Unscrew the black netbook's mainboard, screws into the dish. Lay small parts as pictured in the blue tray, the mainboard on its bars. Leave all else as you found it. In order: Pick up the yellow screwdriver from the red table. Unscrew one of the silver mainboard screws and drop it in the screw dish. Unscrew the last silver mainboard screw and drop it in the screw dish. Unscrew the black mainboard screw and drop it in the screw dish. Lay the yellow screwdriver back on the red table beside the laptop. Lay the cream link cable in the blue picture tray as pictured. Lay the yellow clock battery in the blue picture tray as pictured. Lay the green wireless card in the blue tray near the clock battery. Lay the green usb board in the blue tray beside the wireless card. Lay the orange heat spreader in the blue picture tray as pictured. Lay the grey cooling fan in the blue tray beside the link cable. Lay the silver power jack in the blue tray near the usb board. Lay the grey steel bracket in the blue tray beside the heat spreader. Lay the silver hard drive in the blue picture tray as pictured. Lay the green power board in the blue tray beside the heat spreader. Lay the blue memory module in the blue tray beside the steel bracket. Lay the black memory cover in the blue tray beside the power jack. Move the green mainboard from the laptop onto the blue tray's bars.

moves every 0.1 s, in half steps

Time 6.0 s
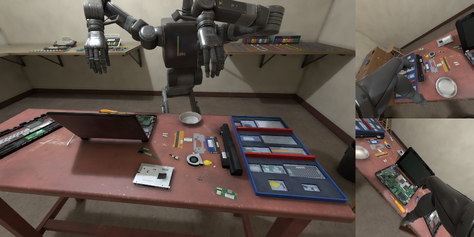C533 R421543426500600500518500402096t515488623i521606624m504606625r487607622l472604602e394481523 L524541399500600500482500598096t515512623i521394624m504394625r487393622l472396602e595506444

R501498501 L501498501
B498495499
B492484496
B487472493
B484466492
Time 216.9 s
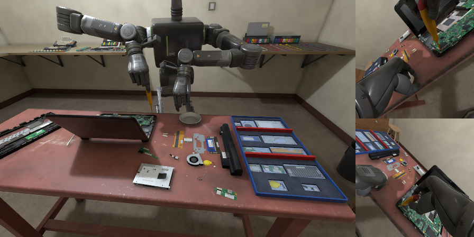C533 R468562407512599497514496401008t515530624i515560626m507545563r490543556l478541551e383501455 L499589415500600500518500598009t515470625i515436626m506457575r490460566l479461560e583541448

R503498506500612500500
R505498506500614500500e619458419
R505498506501616501500e628456429
R504498507501616501500e626462445
R504500507503616503500e620460461
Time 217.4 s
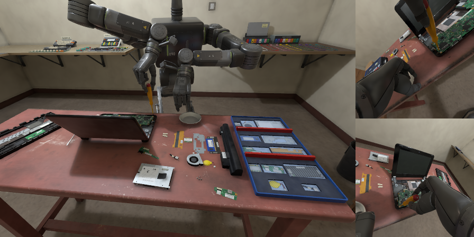C533 R468562408506599488425496434008t515530624i515560626m507545563r490543556l478541551e410493437 L499589415500600500518500598009t515470625i515436626m506457575r490460566l479461560e583541448

R505500506501596501500e600458481
R504496504501554501500e558470495
hold
hold
hold
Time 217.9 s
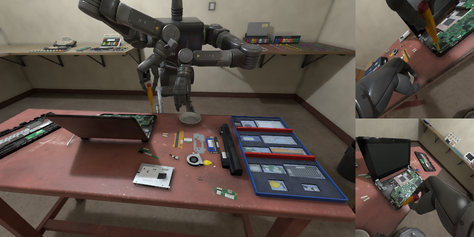C533 R469562409499599488404496472008t515530624i516560626m507545563r490543556l478541551e423487435 L499589415500600500518500598009t515470625i515436626m506457575r490460566l479461560e583541448

hold
hold
hold
hold
hold
hold
R500498500
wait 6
R499498501
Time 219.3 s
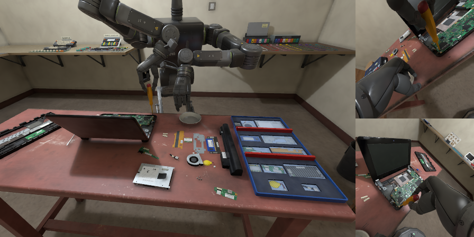C533 R468563408500599488404496472008t515530624i515560626m507545563r490543556l478541551e423487435 L499589415500600500518500598009t515470625i515436626m506457575r490460566l479461560e583541448

R499504501
R500510503
R501508501
R501502501
hold
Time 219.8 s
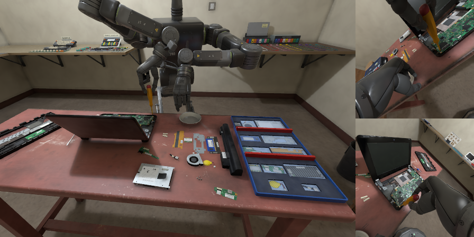C533 R468564408500599488404496472008t515530624i516560626m507545563r490543556l478541551e423488434 L499589415500600500518500598009t515470625i515436626m506457575r490460566l479461560e583541448

hold
hold
hold
hold
hold
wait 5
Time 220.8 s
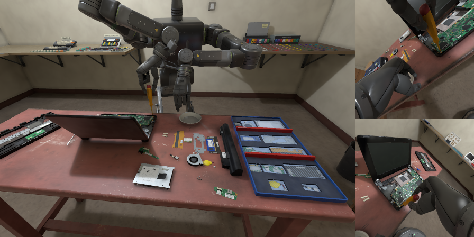C533 R468564408500599488404496472008t515530624i516560626m507545563r490543556l478541551e423488434 L499589415500600500518500598009t515470625i515436626m506457575r490460566l479461560e583541448

hold
hold
hold
hold
R500496503
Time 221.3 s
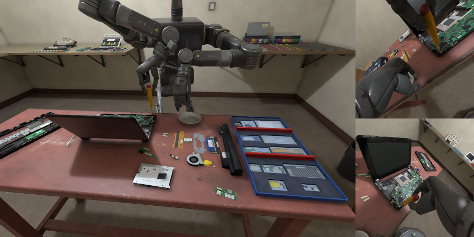C533 R468564408500599488404496472008t515530624i516560626m507545563r490543556l478541551e423488434 L499589415500600500518500598009t515470625i515436626m506457575r490460566l479461560e583541448

R500494503
R501494501
hold
R501500501
R500504503
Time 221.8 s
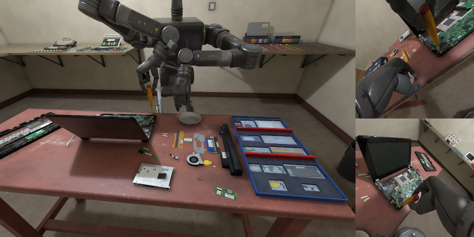C533 R468564408500599488404496472008t515530624i515560626m507545563r490543556l478541551e423488434 L499589415500600500518500598009t515470625i515436626m506457575r490460566l479461560e583541448

hold
hold
hold
hold
hold
hold
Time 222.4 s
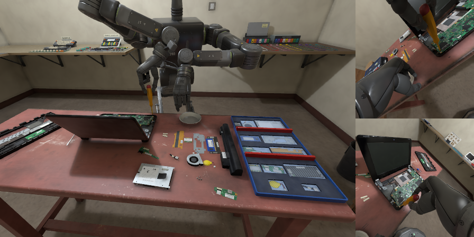C533 R468564408500599488404496472008t515530624i516560626m507545563r490543556l478541551e423488434 L499589415500600500518500598009t515470625i515436626m506457575r490460566l479461560e583541448

hold
hold
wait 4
R501500501500494500500
R499502499500456500500
R497502497500414500500e437494526
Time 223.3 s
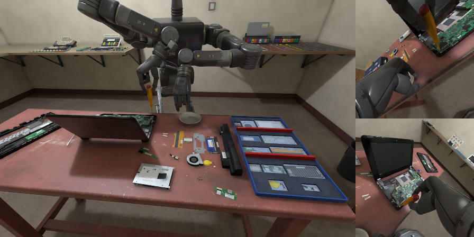C533 R468564408501599488408496461008t515530624i516560626m507545563r490543556l478541551e421488435 L499589415500600500518500598009t515470625i515436626m506457575r490460566l479461560e583541448

R496500498500390500500
R496500498500386500500e391514550
R499502496499386499500
R502502496499386499500e382540570
R503502497500390500500
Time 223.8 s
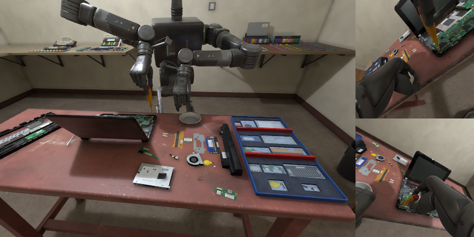C533 R468564407511599494480497402007t515530624i515560626m507545563r490543556l478541551e394492448 L499589415500600500518500598009t515470625i515436626m506457575r490460566l479461560e583541448

R503502500500394500500
R503502500499406499500e439536552
R503502500499418499500
R504502499499426499500
R504502499500430500500e487530504
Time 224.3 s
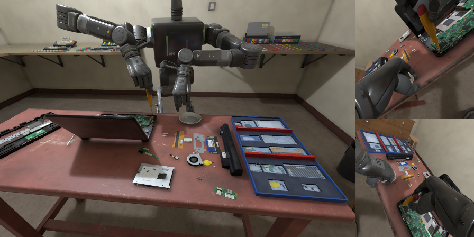C533 R469564406511599503555497417007t515530624i516560626m507545563r490543556l478541551e381499459 L499589415500600500518500598009t515470625i515436626m506457575r490460566l479461560e583541448

R504502499500432500500e490546493
R503502500500432497500e496554484
R504502502500428497500
R506500503499420499500
R508500503500410500500
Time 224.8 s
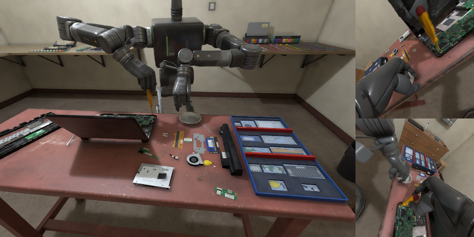C533 R469564406507599509593496464008t515530624i516560626m507545563r490543556l478541551e381509455 L499589415500600500518500598009t515470625i515436626m506457575r490460566l479461560e583541447

R508502503501402499500
R507502504501392499500e566518430
R505500506500388500500e580510428
R507500507500384500500e591508428
R505500509501382499500e597508434
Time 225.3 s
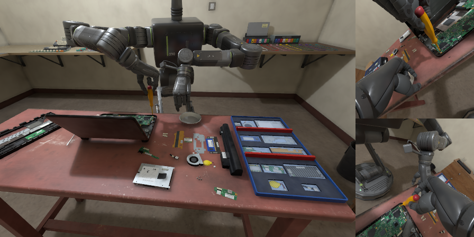C533 R470564407497599511585497553008t515530624i516560626m507545563r490543556l478541551e398512438 L499589415500600500518500598009t515470625i515436626m506457575r490460566l479461560e583541448

R505502509501384499500e600502442
R503500509500386500500e598496452
R503500509500384503500e590492465
R501502510500384503500e584468476
R500502508501384501500e580438488
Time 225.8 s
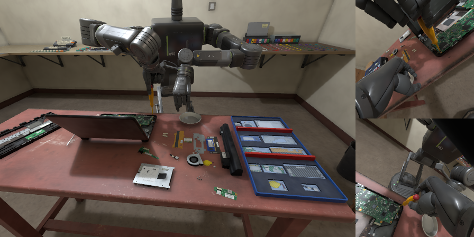C533 R470564408489599504501496600007t515530624i516560626m507545563r490543556l478541551e420510428 L499589415500600500518500598009t515470625i515436626m506457575r490460566l479461560e583541448

R498500504501412501500e559436499
R498500504501456501500
hold
R499500501
hold
